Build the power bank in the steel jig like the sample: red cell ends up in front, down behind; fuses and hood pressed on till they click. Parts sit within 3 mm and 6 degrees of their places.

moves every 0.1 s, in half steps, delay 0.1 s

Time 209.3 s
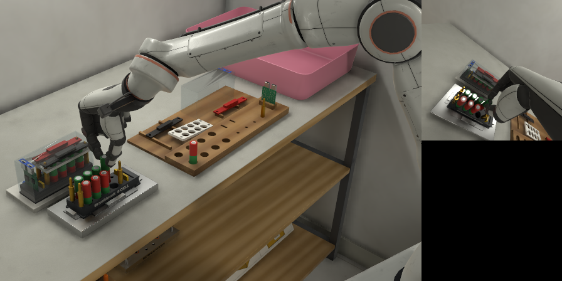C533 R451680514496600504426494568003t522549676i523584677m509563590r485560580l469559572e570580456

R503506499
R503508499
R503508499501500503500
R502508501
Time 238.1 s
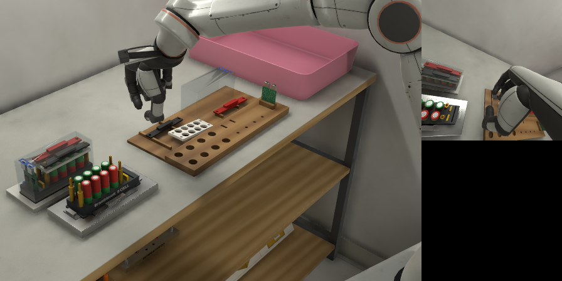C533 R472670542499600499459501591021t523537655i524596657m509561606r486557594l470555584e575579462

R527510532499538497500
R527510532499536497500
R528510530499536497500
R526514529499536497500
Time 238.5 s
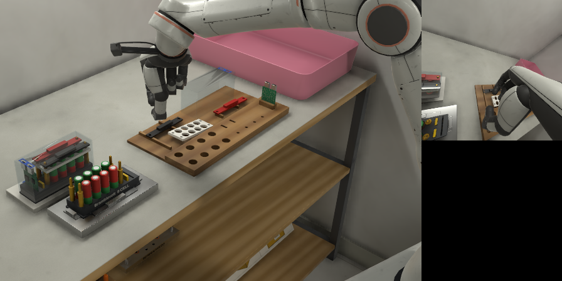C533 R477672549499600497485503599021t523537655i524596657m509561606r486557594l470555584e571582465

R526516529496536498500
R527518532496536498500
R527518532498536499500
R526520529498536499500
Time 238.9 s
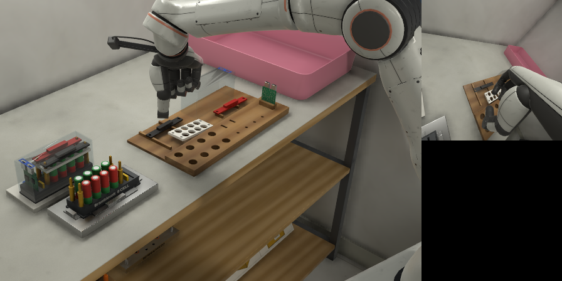C533 R482676556498600495513505599021t523537655i524596657m509561606r486557594l470555584e567586469

R526522529498536499500
R526524529498536499500
R526530529498536499500
R526536529498534499500
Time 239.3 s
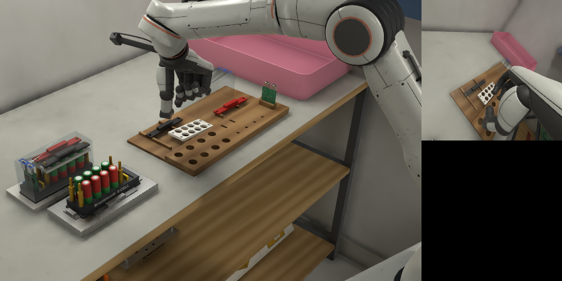C533 R488681562496600494540507591021t523537655i524596657m509561606r486557594l470555584e562592475

R522542528497534501500
R519550522497530501500
R515554516500522500500
R509546509500514500500
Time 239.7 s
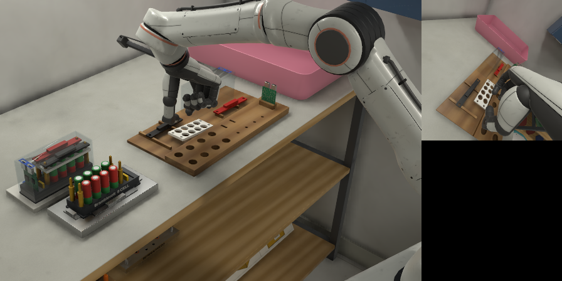C533 R492691568494600493560509579021t523537655i524596657m509561606r486557594l470555584e558600481

R504530502
R503512499
R503504497
hold
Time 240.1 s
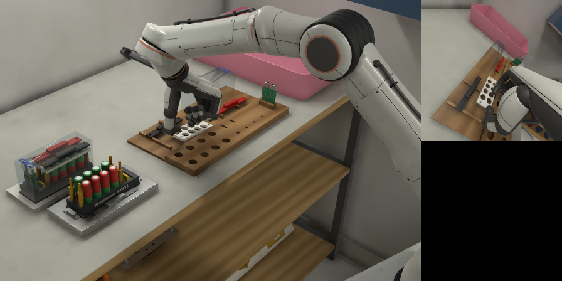C533 R492697569494600493564509577021t523537655i524596657m509561606r486557594l470555584e557601482

hold
R501506498
R499514497
R499518497
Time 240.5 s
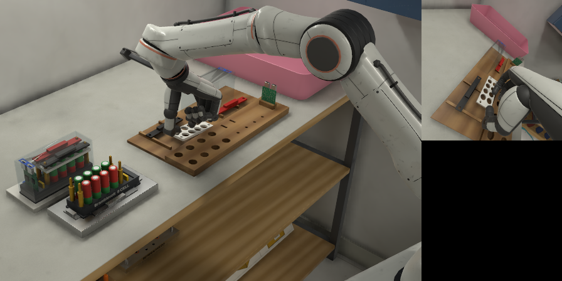C533 R492698568494600493563509577021t523537655i524596657m509561606r486557594l470555584e556602482

R501514498
R503508497
R503502499
hold
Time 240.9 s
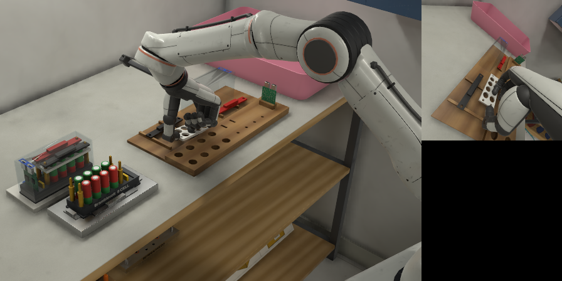C533 R492701568494600493563509577021t523537655i524596657m509561606r486557594l470555584e556602482

R503500499t501507500i501496500
Rt501509500i501494500
Rt501507500
Rt500500499i500498499
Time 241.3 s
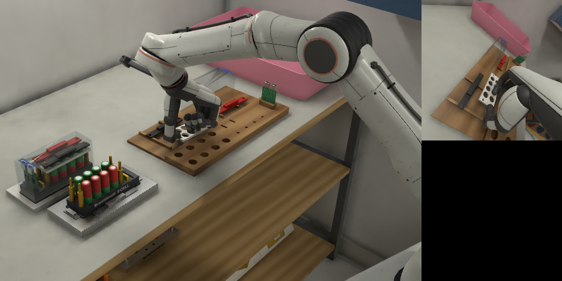C533 R492702568494600494563509577016t524541656i524593658m509561606r486557594l470555584e556602482

Rt500502497i500496497m500500498r500500498l500500499
Rt501505497i501494497m500499495r500500496l501501496
Ri501495498r500500496
Rm500500495r500500496l501501496
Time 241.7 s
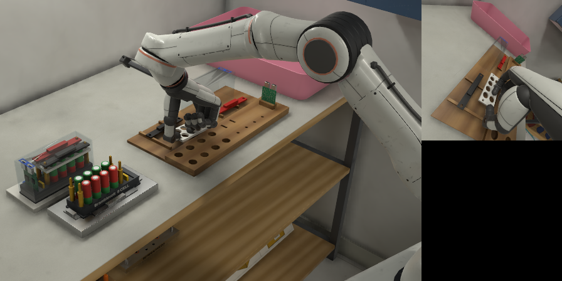C533 R492702568494600493563509577016t524540655i524593656m509561602r486557591l470556582e556602482

Rm500500495r500500496l501501497
Rm500500495r500501496l501501497
Rm500500496r500501496l500501497
R502496501m500500496r500501496l500501497
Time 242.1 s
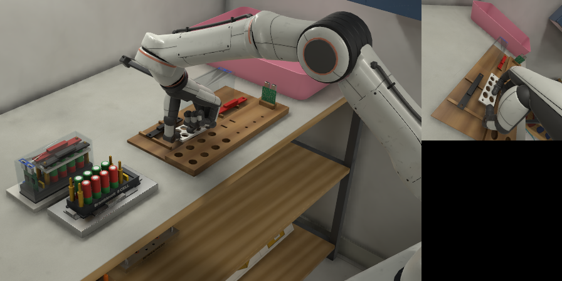C533 R492702568494600493563509577016t524540655i524593656m509561596r486557586l470557577e556602482

R502486501m500500496r500501496l500501497
R504476500
R505458498m500501497r499501497l500501497
R507448494501500498500
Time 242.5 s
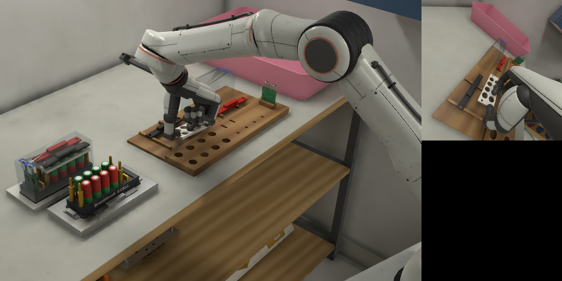C533 R492698568494600493563509577016t524540655i524593656m509561591r486558582l470559574e557601482

R507452470503500497500m500502498r499502498
R506466443507500494500
R506488419510500492500
R505512412509500491500
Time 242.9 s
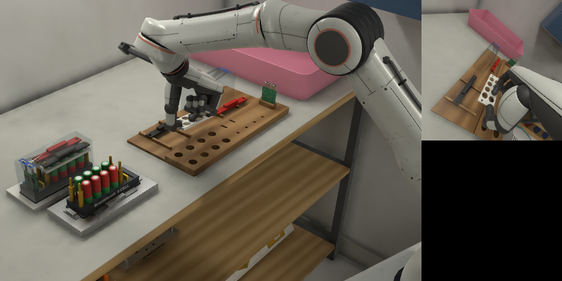C533 R493690560496600498564504577017t524540655i524593657m509563589r485560580l469559572e559594474

R503532427506500492500
R502540452504500495500
R504536476
R504526491
